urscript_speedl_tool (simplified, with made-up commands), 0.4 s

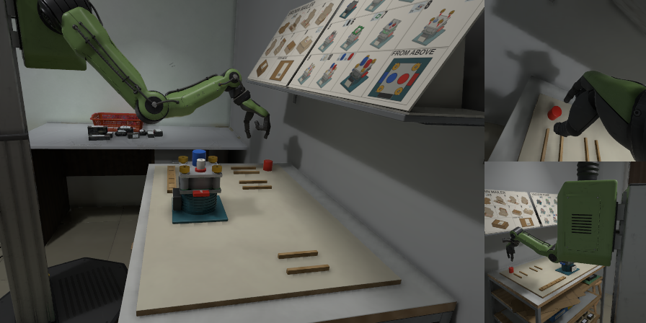R 73 233 1083, 4 100 2, 100 -4 0, 30, tips 15 16 124, 15 78 126, 7 44 74, -10 40 66. Base. Camera 1193, 2 30 95, 100 -7 0

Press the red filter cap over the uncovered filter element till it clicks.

speedl(in_tool([-0.026, 0.088, 0.140, 0.07, -0.05, 0.00]), a=5)
rq_move(176)
set_thumb([0.000, 0.000, 0.000])
set_index([0.000, 0.000, 0.000])
set_middle([0.000, 0.000, 0.000])
set_ring([0.000, 0.000, 0.000])
set_base([0.000, 0.000, 0.000])
